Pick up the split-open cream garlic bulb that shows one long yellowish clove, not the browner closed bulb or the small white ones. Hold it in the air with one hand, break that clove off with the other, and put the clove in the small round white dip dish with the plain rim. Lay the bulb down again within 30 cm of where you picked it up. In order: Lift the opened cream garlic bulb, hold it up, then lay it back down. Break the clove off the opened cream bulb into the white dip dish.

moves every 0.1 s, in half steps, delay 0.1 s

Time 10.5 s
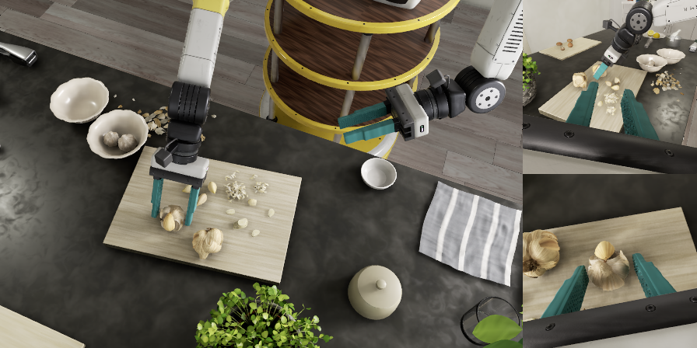C558 R453727359480583448403489520063e487650478 L541683387406527481486521597034e615588442

hold
hold
hold
hold
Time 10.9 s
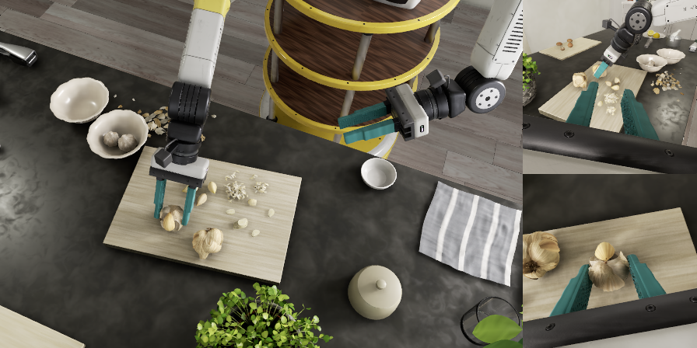C558 R452727359480583448403489521048e488650477 L541683387406527481486521597034e615588442

hold
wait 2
R502482506 L496498502500502498500
R502468506498498500500 L490496500
R504452506494486502500 L482496497498504496500
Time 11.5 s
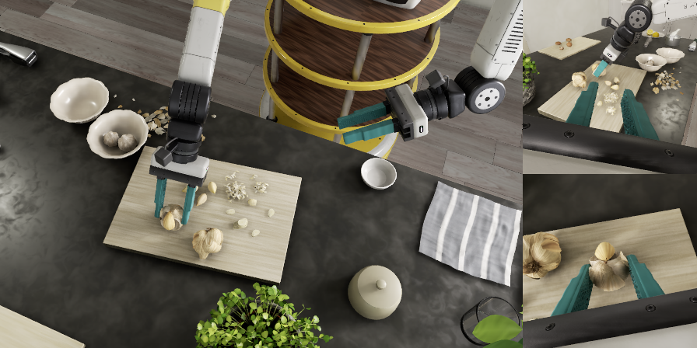C558 R453725359480583448403489521048e488649478 L541683387406527482488521597034e615588442

R508446508492472502500 L472496493498508494500
R510446508490466502500 L462496489500512492500
R514454509488464502500 L453494486500514490500
R518458511488464502500 L447494482498514488500
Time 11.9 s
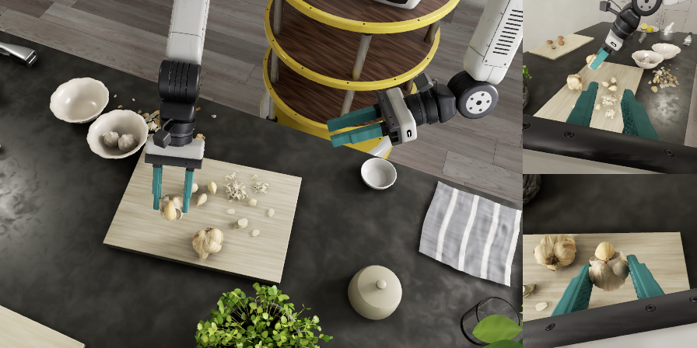C558 R454715359489579440401488502048e479640484 L534683385406532488496522597034e611588441

R521460513488464502500 L443494480498514488500
R525464517488464502500 L443494480498516488500
R529468521490464502500 L443494482498516488500
R533472523490464502500 L443492482498516488500
